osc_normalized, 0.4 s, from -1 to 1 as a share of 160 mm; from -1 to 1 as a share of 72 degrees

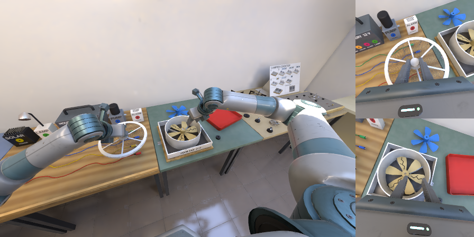R 600 -275 138, 48 5 -88, 14 -99 2, 50. L 612 113 156, 60 -14 -78, -23 -97 0, 31. Camera 136 -28 609, 72 -24 -65, -32 -95 0

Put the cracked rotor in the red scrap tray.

[0.099, 0.184, -0.217, 0.017, -0.076, -0.055, 0.23, 0.002, 0.003, 0.000, 0.000, 0.000, 0.000, 0.68]
